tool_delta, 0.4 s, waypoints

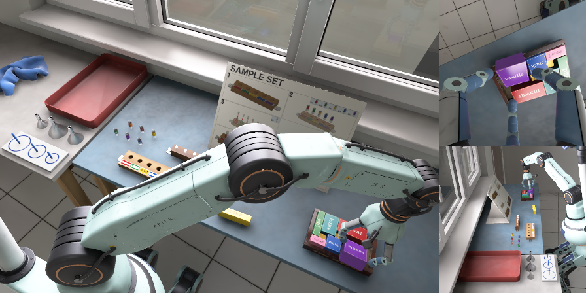R 381 747 283, -8 99 -11, -23 9 97, 76, tips 0 -46 147, 40 23 147, -40 23 147. Base. Camera 830, 2 78 62, 100 -2 0

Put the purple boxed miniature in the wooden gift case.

R498500502517517521507t500498500i503502500m497502500
